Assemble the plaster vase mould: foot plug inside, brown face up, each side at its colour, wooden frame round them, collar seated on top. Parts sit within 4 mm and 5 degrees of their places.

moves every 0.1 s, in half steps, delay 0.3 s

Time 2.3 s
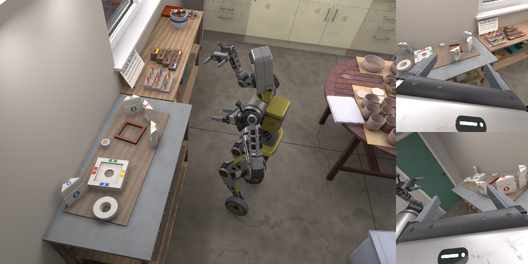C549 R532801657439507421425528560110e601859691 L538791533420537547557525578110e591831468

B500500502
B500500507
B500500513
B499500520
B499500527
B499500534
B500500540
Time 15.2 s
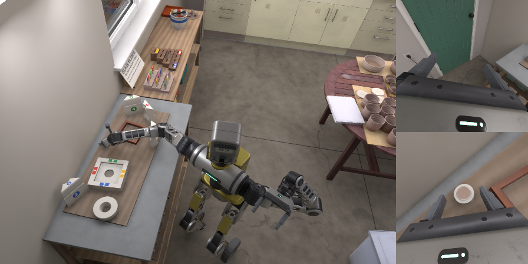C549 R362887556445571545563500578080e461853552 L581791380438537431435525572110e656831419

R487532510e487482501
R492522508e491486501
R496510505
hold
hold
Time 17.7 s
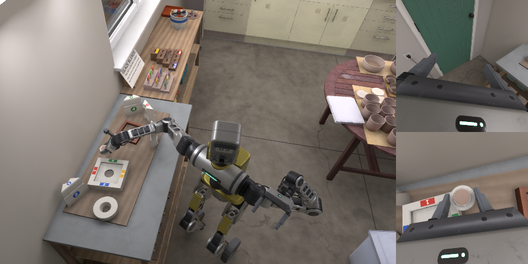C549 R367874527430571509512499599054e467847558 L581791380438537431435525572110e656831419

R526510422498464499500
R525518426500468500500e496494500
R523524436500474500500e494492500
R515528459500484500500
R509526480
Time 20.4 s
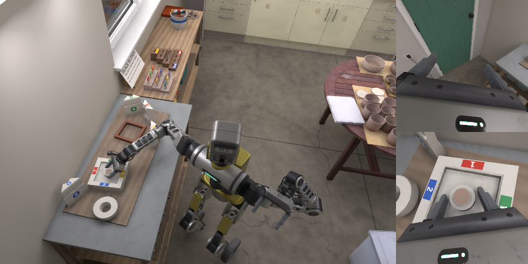C549 R377890495434571475465500594070e467850557 L581791380438537431435525572110e656831419

R506488502
R511476505e505490509
R517462507e511494509
R519452506e516510503
R519450506e515514500
R515458506
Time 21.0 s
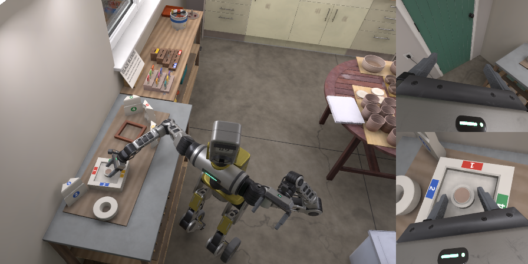C549 R379886496434571475465500594070e468849558 L581791380438537431435525572110e656831419

R509470504
R504482502
hold
hold
hold
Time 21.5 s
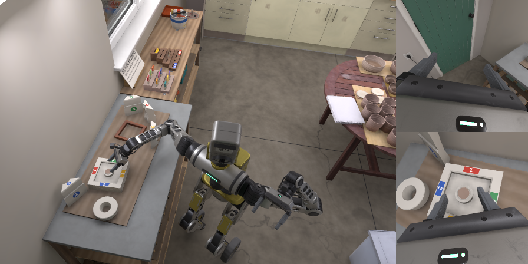C549 R383875497434571475465500594070e471851559 L581791380438536431435525572110e656831419

hold
R498500499
R494502498500498500500e496504494
R489502495e491510490
R483502493499498497500e487514486
R479502489499496497500e481516483
R476502485498496499500e478516480
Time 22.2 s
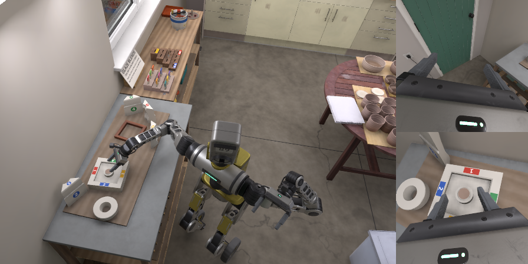C549 R383875497434571475464500593070e471851558 L581791380438536431435525572110e656831419

R474502485499494497500e476518475
R469498481499492497500e471518471
R466496477498492499500e468518467
R465494474498492499500e465516466
R462490471499490497500e462512462
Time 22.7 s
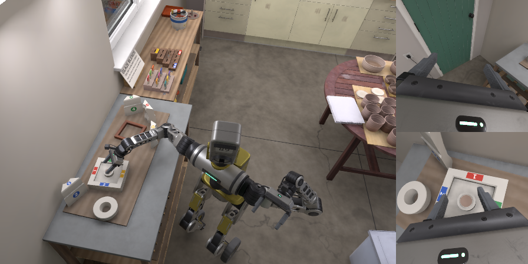C549 R377875494436572472461501592070e465855553 L581791380438536431435525572110e656831419

R460486470499488497500e459508459
R461480468498486499500e460504457
R461476468497484501500e460500457
R462470467497484501500e460496457
R461466468499484502500e459490459
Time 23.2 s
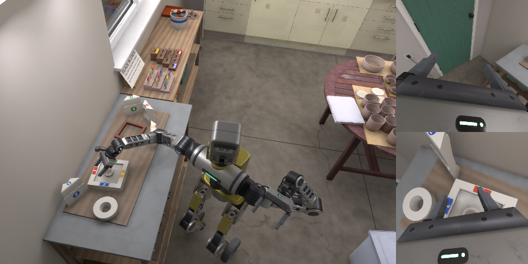C549 R366873486441572465452504588070e455859543 L581791380438537431435525572110e656831419

R463462469498484504500e461484460
R466458473498484504500e464482461
R469454476498486504500e465478464
R472454479498486504500e467474469
R475452483498486506500e470472472
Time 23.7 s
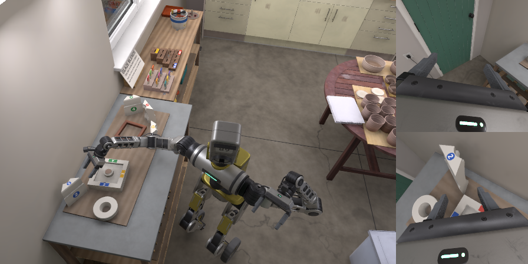C549 R355865477446571455439504579070e443857531 L581791380438536431435525572110e656831419

R477452488498486506500e474472474
R480454491498486506500e477472477
R483456493498488506500e480472481
R486460496498490504500e485474485
R488464497498492504500
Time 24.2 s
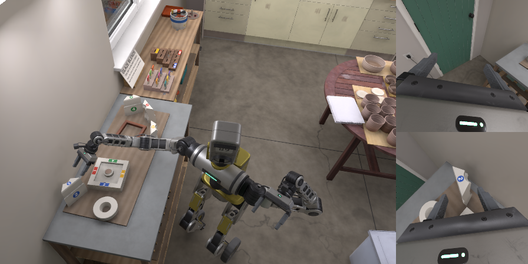C549 R348851472451568446428503569070e434849523 L581791380438536431435525572110e656831419

R492470499498494504500
R493474501498494504500
R495480502498496504500
R496486500499498502500
R498494499500498500500
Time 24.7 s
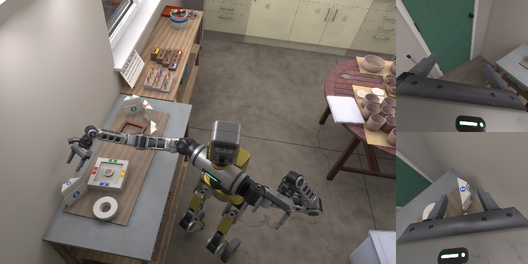C549 R344841471453566441422501562070e430842519 L581791380438536431435525572110e656831419

hold
R500500500
hold
hold
R499512497
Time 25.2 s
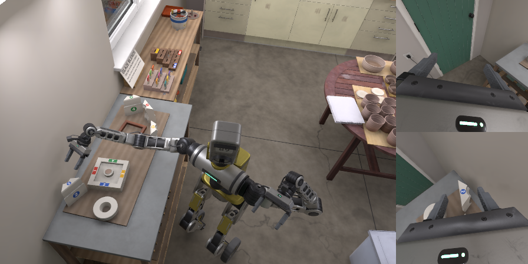C549 R343838471454565439420500560070e429840518 L581791380438537431435525572110e656831419

R496526494
R493548491
R490564487499500502500
R489574485e510536487
R489570485
R492554488
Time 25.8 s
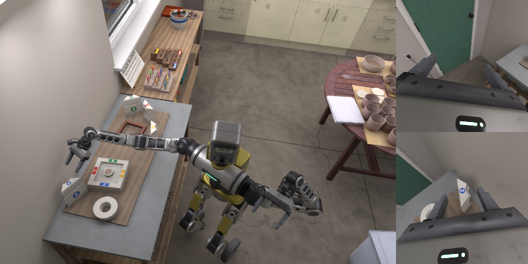C549 R342845469454565439420500560070e429842518 L581791380438537431435525572110e656831419

R496534494
R499516497
hold
hold
hold
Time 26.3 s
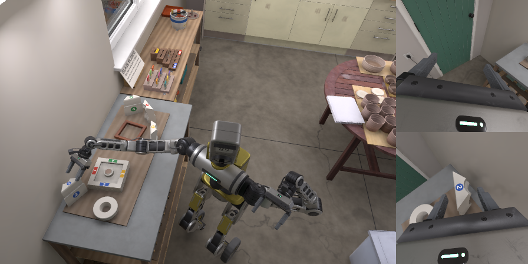C549 R340860466454564439420500560070e431849515 L581791380438537431435525572110e656831419

R495506496
R491516490
R490532483
R485542479
R484544480
R486540481498500499500
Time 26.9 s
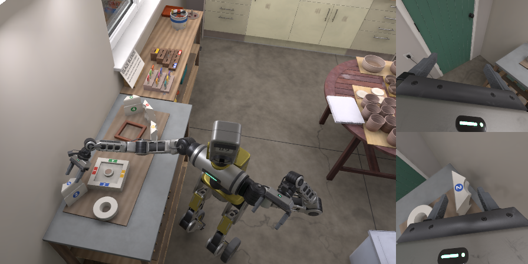C549 R339863465454564439420500560070e431849514 L581791380438537431435525572110e656831419

R488530486
R493518491
R497508497
hold
hold
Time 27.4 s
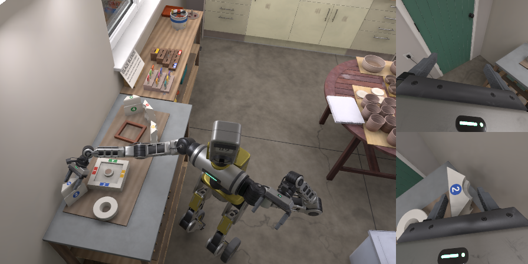C549 R335873460454564438420501560070e430850508 L581791380438537431435525572110e656831419

R500500500501500498460
R500500500501500498460
R500500500500500500460
R500500500500500500460
R500498500502500501490
R500488500500500500490
